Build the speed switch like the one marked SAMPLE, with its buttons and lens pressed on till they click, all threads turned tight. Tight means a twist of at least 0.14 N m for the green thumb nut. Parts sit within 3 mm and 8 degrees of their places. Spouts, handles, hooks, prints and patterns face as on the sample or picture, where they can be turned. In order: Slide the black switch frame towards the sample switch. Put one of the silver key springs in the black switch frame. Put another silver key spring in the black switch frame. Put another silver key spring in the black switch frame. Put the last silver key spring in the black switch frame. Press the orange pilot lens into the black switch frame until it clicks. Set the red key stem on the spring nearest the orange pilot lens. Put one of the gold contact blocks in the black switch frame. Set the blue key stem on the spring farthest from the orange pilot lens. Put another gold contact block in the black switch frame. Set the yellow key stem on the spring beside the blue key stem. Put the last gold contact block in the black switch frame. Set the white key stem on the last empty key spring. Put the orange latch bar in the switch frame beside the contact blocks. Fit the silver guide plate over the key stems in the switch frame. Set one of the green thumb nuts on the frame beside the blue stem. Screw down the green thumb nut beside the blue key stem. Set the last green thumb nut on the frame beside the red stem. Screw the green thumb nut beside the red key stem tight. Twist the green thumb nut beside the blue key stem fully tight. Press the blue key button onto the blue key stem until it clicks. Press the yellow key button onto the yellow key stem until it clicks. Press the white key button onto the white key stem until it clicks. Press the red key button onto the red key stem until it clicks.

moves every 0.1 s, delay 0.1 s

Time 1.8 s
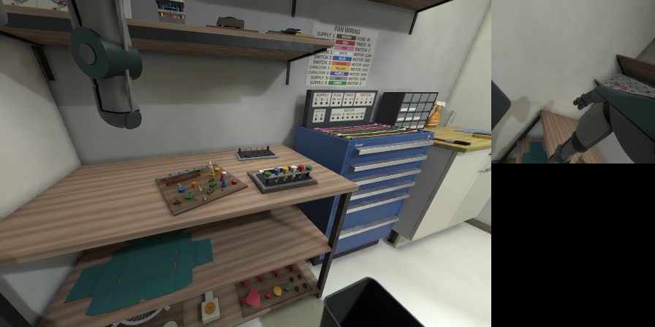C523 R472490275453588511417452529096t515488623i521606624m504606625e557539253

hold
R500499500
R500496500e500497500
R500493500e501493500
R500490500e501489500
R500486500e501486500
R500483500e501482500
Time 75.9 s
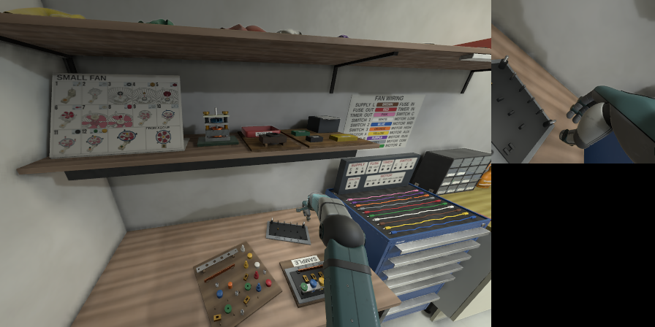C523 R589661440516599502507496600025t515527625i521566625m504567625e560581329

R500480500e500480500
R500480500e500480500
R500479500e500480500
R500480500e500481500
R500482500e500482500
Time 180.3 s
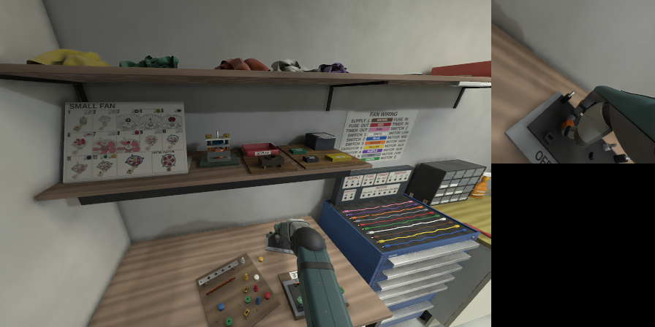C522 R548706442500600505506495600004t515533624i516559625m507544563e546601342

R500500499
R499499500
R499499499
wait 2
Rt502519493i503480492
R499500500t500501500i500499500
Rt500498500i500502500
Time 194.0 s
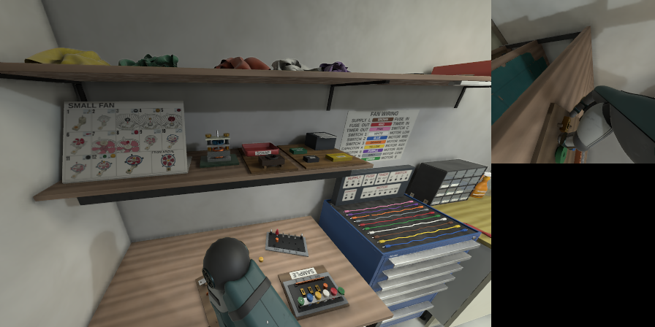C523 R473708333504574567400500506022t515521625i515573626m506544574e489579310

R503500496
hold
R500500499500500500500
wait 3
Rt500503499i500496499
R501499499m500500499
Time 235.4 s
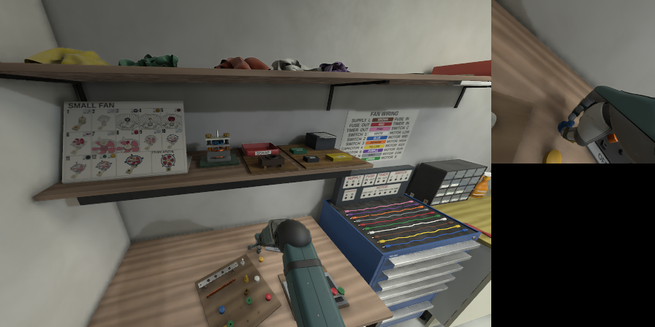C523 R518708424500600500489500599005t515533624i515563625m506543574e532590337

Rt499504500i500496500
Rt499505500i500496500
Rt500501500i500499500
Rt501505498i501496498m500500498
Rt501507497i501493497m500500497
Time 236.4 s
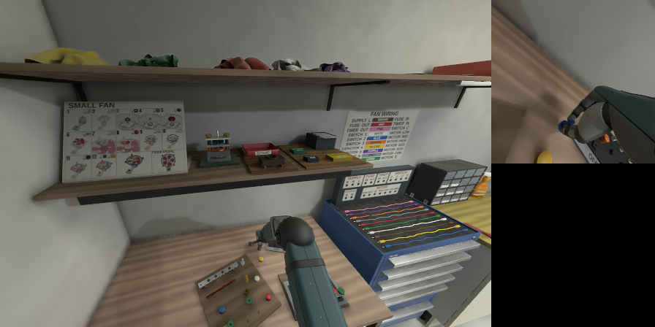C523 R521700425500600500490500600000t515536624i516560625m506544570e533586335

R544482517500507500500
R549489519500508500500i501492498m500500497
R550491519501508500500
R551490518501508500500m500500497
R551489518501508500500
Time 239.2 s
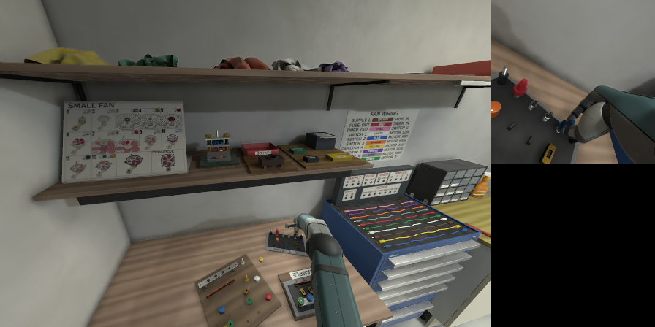C523 R579699447500600501521498598000t515536624i516560625m506544563e559607340

hold
Rt502506498i501495498m500501500
Rt500502499i500498499
Rt500499500i500501500m500499500
Rt500497500i500503500m500499500
Rt500495500i500505500
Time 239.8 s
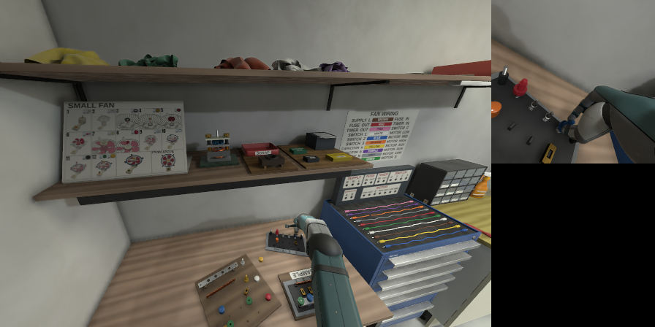C523 R579700447501600502521498598002t515535624i516561625m507545563e559607340

hold
Rt500496500i500501500m500500503
Rm500500506
R500498500m500500508
R500489500
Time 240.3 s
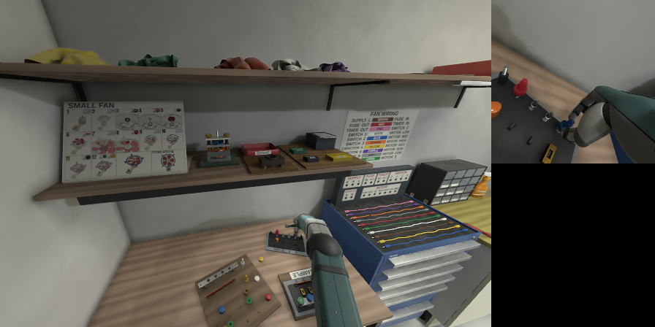C523 R579700447500600502521498598009t515530624i516565625m507543566e559607340

R498480497500500500500t500497500i500502500m500500505
R488475487m500500502
R478477476500499501500i499502500m500500502
R470487466500498501500
R466498461499497501500m500500502
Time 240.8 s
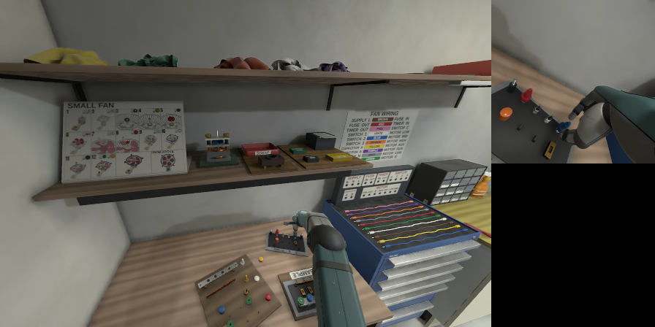C523 R574690441500600502521498598013t515527624i516566625m507543573e556593337

R463503460499496501500
R463504460499496501500
R462505459499496501500
R463505459499496502500
R462505460500496502500
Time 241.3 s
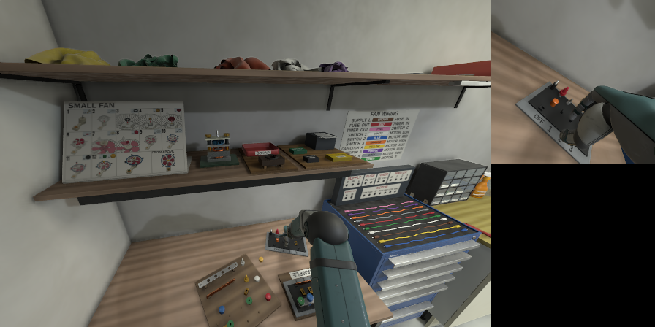C523 R555691420498600502514498599013t515527624i515566625m507543575e549575329

R462504460500495501500
R463504460499494501500
R463504460499494501500
R462504460499494502500
R461505460499494502500
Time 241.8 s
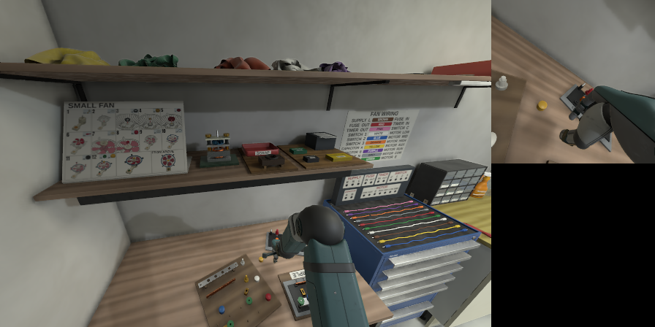C523 R535693398496600502504498600013t515527624i515566625m507543575e540566322

R462505460499493501500
R462504460499492501500
R461504459499492501500
R461504459499491501500
R461505459499490501500
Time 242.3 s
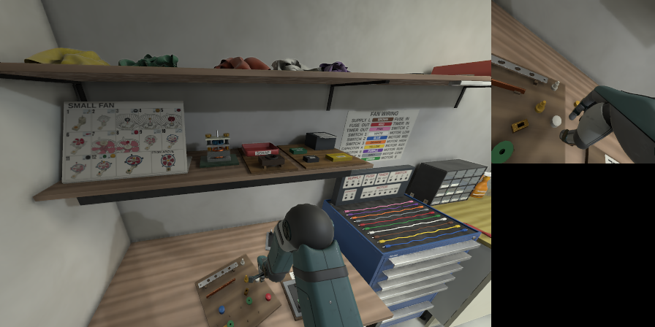C523 R515695376494600500491499600013t515527624i515566625m507543575e531561316

R461505459499490502500
R461504459499490502500
R461504459499489501500
R461504459499488501500
R461505459499487501500
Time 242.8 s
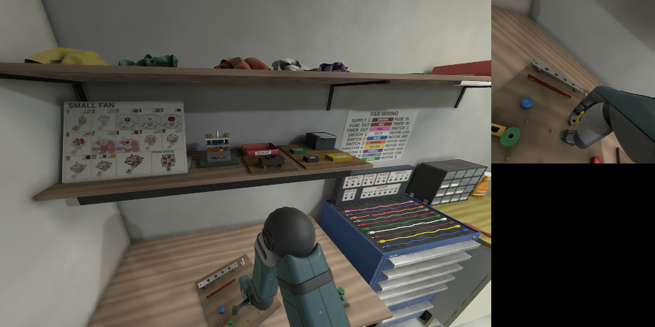C523 R495697354492600498472500596013t515527624i515566625m507543575e519559311

R464511462499488501500
R468518467499490501500
R479521479499493501500
R490519491
R497512497
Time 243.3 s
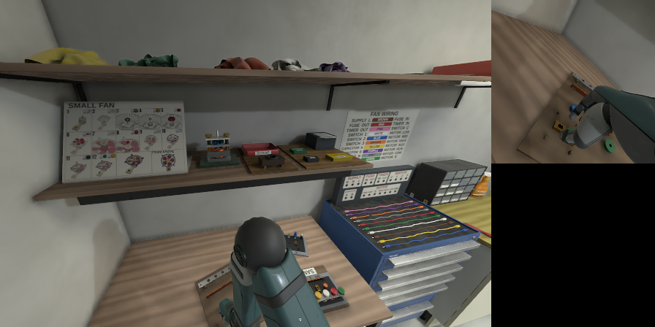C523 R479704337492600495453500588013t515527624i515566625m507543575e505564309

R499506499
hold
hold
R500500500
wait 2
R500500499
Rt500505500i500496500
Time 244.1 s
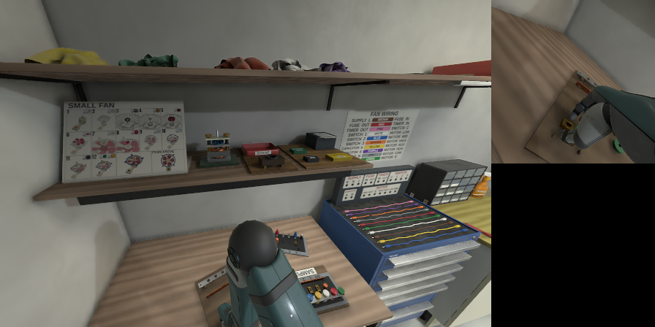C523 R478708336491599495453500588013t515527624i515566625m507543575e503568311

hold
R500501500t500505500i501495500
Rt500504500i501495500
Rt500504500
Rt500504500i500496500
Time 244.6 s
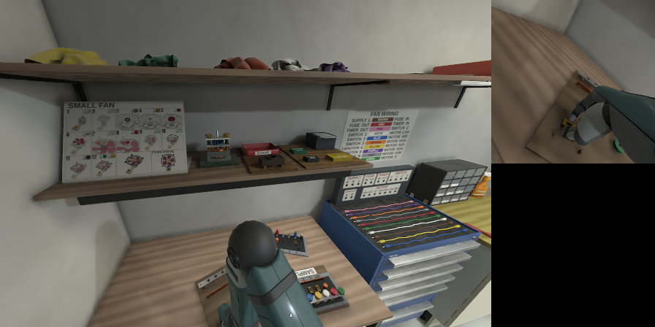C523 R478708335491599495453500588004t515533624i516561625m507543575e503568311

Rt500501500i500499500
Rt500504498i500495498m500500498
Rt501508497i502491497m500500497
Rt501510497i502490497
R500498500m500500497
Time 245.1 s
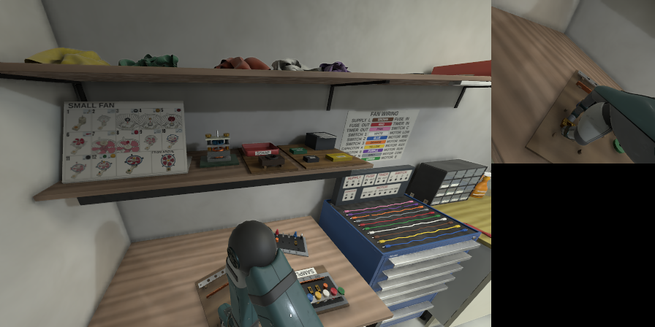C523 R478708335491599495453500588002t515534624i516559625m507543573e502568311

R500491500i501491497m500500497
R501483502m500500497
R504479514500503500500m500500497
R506481528500506500500
R508489540500508500500m500500497
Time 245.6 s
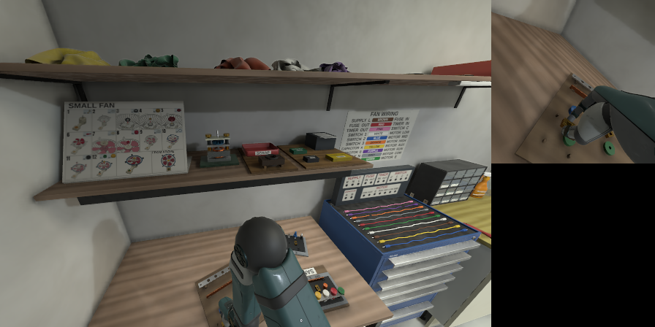C523 R479701340491599495456500590002t515534624i516559625m507544568e506563308

R510497545500508500500
R510508543500508500500m500500497
R509516537501506500500
R506519523501503500500m500501497
R503516509
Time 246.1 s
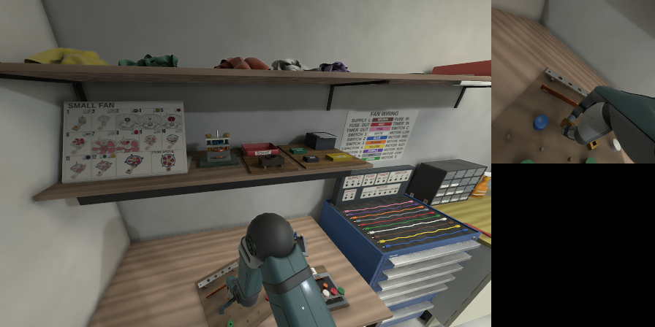C523 R483704360490599496468500595002t515534624i516559625m507544565e512566314

R502510502
R502505500
R501502500
hold
hold
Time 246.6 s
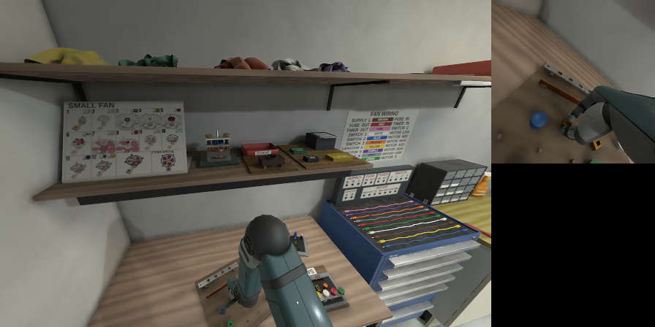C523 R484708362490599497468500595002t515534624i516559625m507545563e511571318

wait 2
R501500500499504502500t501507498i501493498
R502500500498507505500t500505499i500495499
R502500500498511508500t500504499i500496499m500500501
R502500500498513510500t500503499i500497499m500500503
R503501500498515511500t500502499m499499504
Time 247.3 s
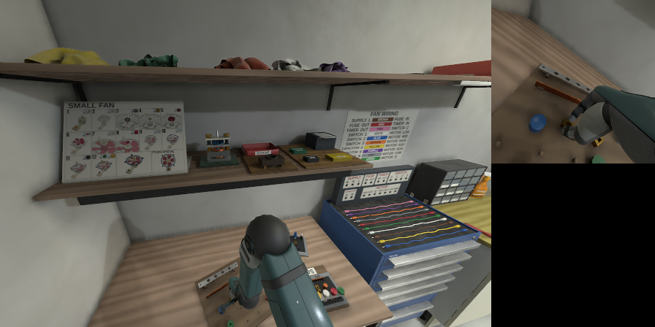C523 R484708361483599496477500597003t515534624i516559626m507545563e511571319

R503501500499515512500i500498499m499499504
R503501499500514512500m500500503
R503501499500514512500t500502500m500500503
R502501499500513513500
R502501499501512512500i500498500m500500502
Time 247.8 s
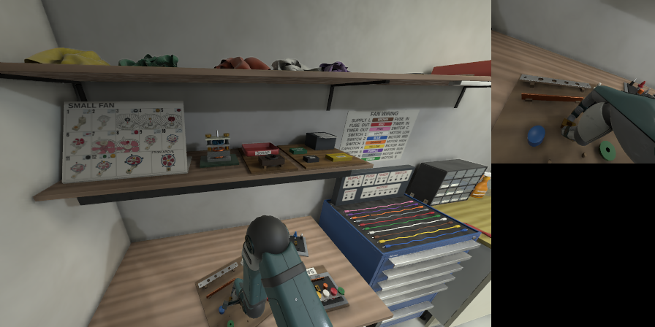C523 R484708361461592502504500600003t515534624i516560625m507544568e512574321

R502501499502510511500
R502501499502509511500m500500501
R502501499502507508500m500500501
R501501499501504505500t500501499i500499499
R500501500501502503500t500501500i500499500
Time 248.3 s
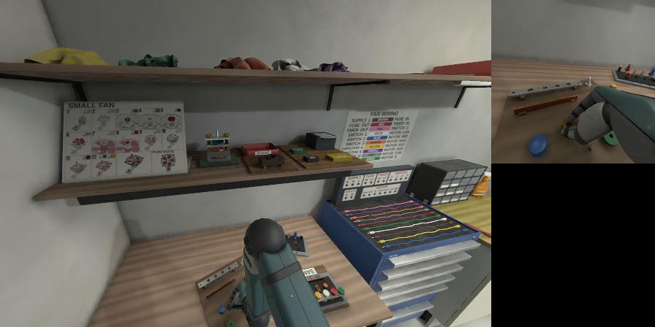C523 R485709361445582512522500598004t515533625i516560626m507544570e511579325

Rt500499500i500501500m500500499
R500500500t500497500i500503500
Rt500495500i499505500
hold
Rt500496500
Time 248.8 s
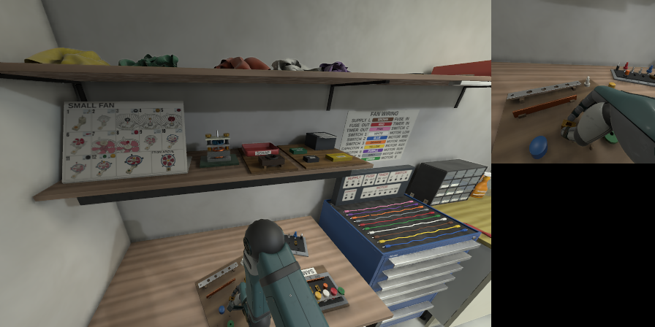C523 R485709361443581514524500597007t515531624i515562626m507544570e511580325

Ri500501500
Rt500498500
Rt500499500
hold
Rt500500501
hold
Rt500494500i500507500m500500501
R500500500500499498500t500491500i500508500m500500502
R500500500499498497500t500490499
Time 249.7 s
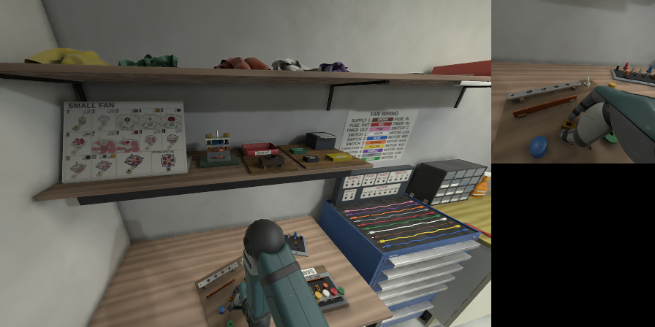C523 R485709361443581514524500597013t515527625i515566626m507544570e511580325

R500499501499496495500m500500502
R499499501499494493500t500497500m500500502
R499499501498493491500t500502500
R499499501498491490500m500500502
R498499501499490489500t500503500
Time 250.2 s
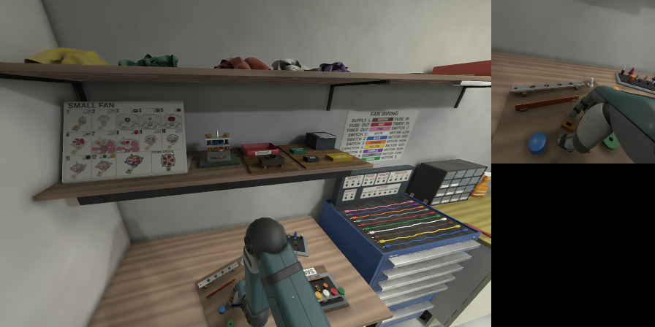C523 R485709361451587508515500599025t515518624i515573626m507544573e511577323

R498499501499490489500i500499500
R498499501500489490500
R498498501500488490500
R498499500500488489500
R498499500501487490500
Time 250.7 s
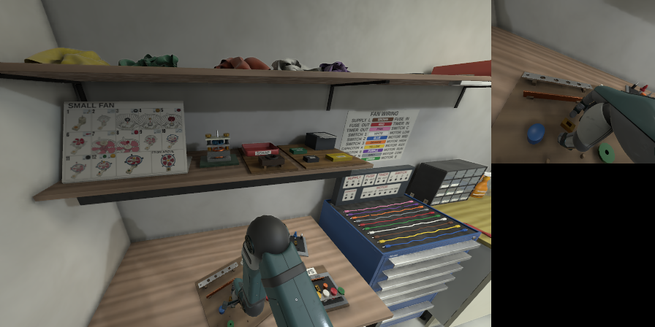C523 R484708362471596498493500600022t516521624i515572626m507543574e512572320

R498499500502487490500
R498499500502486490500
R497500500503486490500
R497500500503485490500
R498500499504485490500
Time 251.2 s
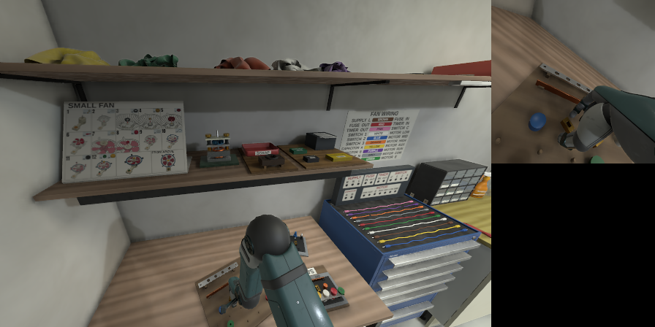C523 R484708362489599497470500595022t516521624i515572626m507543574e511571319

R499499499504485491500
R498499499505485491500
R498500499505485491500
R498500498506485491500
R498500498506485492500
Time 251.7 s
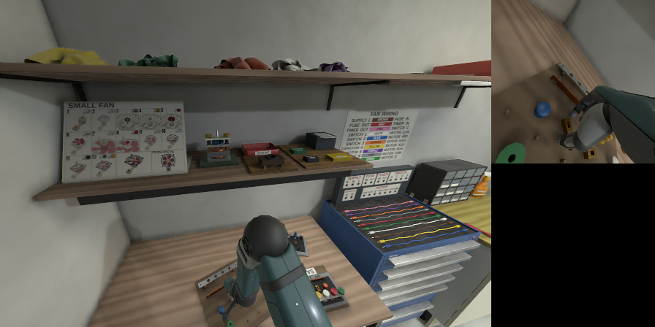C523 R484708361507600505444500583022t516521624i515572626m507543574e510570318

R499500498507486492500
R499501498507486493500
R499501498508486493500
R499500498508487493500
R499500497508488494500
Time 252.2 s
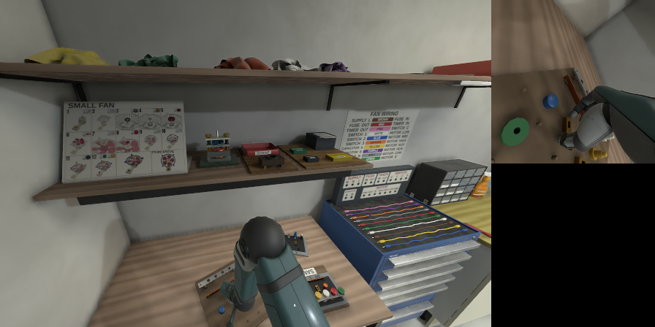C523 R484708361518596521424500565022t516521624i515572626m507543574e508571317

R500501497508488494500
R500501498509489494500
R500501498509490495500
R500501498509490496500
R500501498510491496500
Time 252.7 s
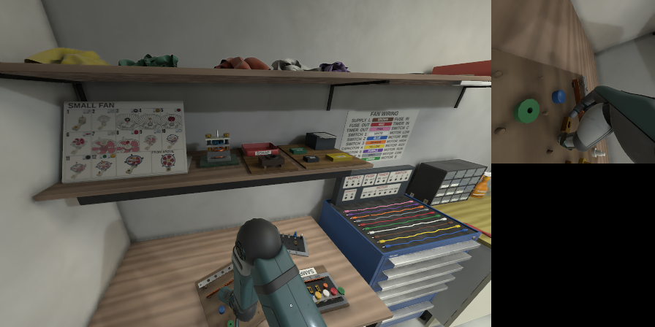C523 R484708361522589541412500547022t516521624i515572626m507544574e506572317

R500501498510491496500
R500501498509492496500
R501501498508493497500
R501501498507495498500
R500500499505496499500
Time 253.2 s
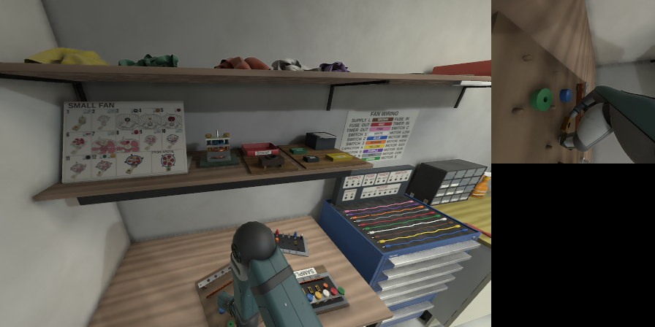C523 R484708360520578559405500532022t516521624i515572626m507544574e504576319

R500500500504498499500
hold
hold
R500500500500500500500
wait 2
Rt500501500i500497500
Rm500500499
Rt500502500m499500500
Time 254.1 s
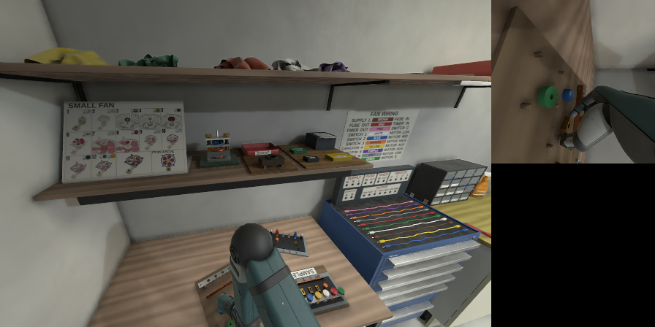C523 R484708360519574564404500529022t516521624i515572626m507544574e503578320

Ri500498500m500500499
Rt500505500i500494500m500500501
Ri500494500
Rt499505500i500493500
Rt499504500
Rt500501500i500497499m500500499
